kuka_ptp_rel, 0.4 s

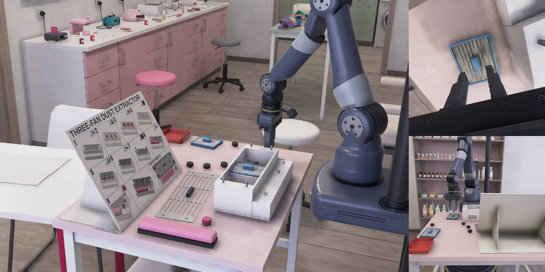R joints 24 28 114 0 39 -19, 362 -132 70, 0 1 -100, 9 100 0, 32. Torso joints 505. Base. Camera -3 1469 718, 33 -87 -35, -93 -36 2

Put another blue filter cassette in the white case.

PTP_REL {A1 0.29, A2 1.24, A3 0.08, A4 -0.01, A5 -1.32, A6 -0.27}
